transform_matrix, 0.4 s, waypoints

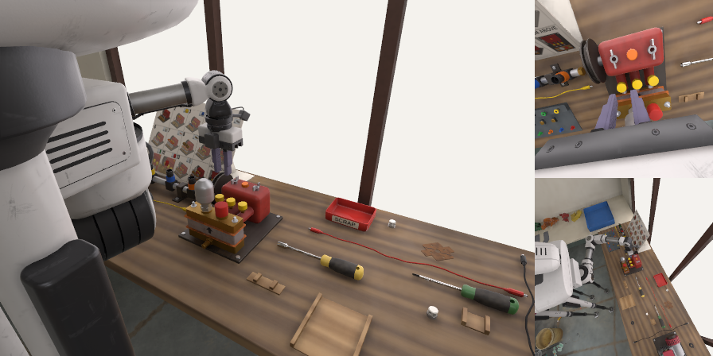R 671 145 180, 1 1 -100, -3 -100 -1, 24. Base. Camera 51 -349 567, 77 44 -47, 49 -87 0
matrix: 0.999 -0.031 0.007 0.671 -0.031 -0.999 0.008 0.145 0.007 -0.009 -1.000 0.180; gripper: 0.024
base: 0.000 0.000 0.000

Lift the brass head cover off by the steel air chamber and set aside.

matrix: 0.999 -0.040 0.003 0.585 -0.040 -0.999 0.001 0.139 0.003 -0.002 -1.000 0.207
